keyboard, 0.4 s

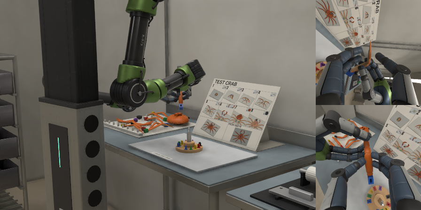R 93 327 1978, 11 56 82, 99 -6 -10, 9, tips 0 -13 144, 12 13 147, -12 13 147. L 86 316 2019, 99 12 -5, 12 -99 -6, 30, tips 0 25 146, 12 -23 146, -12 -23 146. Base. Camera 1436, 0 18 98, 100 2 0

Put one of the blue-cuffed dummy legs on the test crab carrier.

R> x9 L> a26 r3 w1 z2
